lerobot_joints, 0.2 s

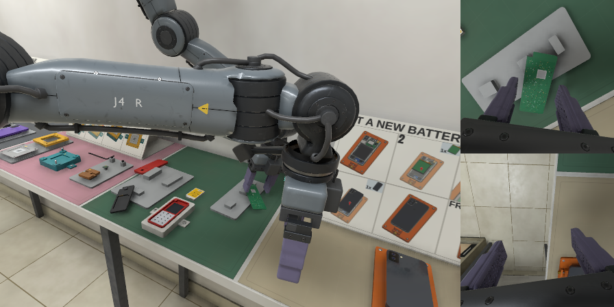R joints 6 0 -13 86 16 -93 9, 460 -180 180, -1 0 -100, 22 98 0, 94. L joints 23 4 -19 43 -32 -74 -27, 439 195 44, -20 10 -97, 94 31 -16, 55. Torso joints 746. Base. Camera 366 -497 470, -1 90 -43, 100 4 6
{"right_j1.pos": 6.0, "right_j2.pos": -0.5, "right_j3.pos": -12.6, "right_j4.pos": 86.4, "right_j5.pos": 16.0, "right_j6.pos": -92.8, "right_j7.pos": 9.3, "right_grip.pos": 100, "left_j1.pos": 22.6, "left_j2.pos": 4.5, "left_j3.pos": -19.4, "left_j4.pos": 42.9, "left_j5.pos": -32.3, "left_j6.pos": -73.7, "left_j7.pos": -27.2, "left_grip.pos": 59, "t1.pos": 745.8, "forward.pos": 0.0, "left.pos": 0.0, "turn_left.pos": 0.0}

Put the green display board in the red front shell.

{"right_j1.pos": 6.0, "right_j2.pos": -0.5, "right_j3.pos": -12.5, "right_j4.pos": 86.4, "right_j5.pos": 16.0, "right_j6.pos": -92.8, "right_j7.pos": 9.3, "right_grip.pos": 100, "left_j1.pos": 23.8, "left_j2.pos": 4.3, "left_j3.pos": -21.2, "left_j4.pos": 38.7, "left_j5.pos": -30.2, "left_j6.pos": -70.3, "left_j7.pos": -28.5, "left_grip.pos": 59, "t1.pos": 745.9, "forward.pos": 0.0, "left.pos": 0.1, "turn_left.pos": 0.0}
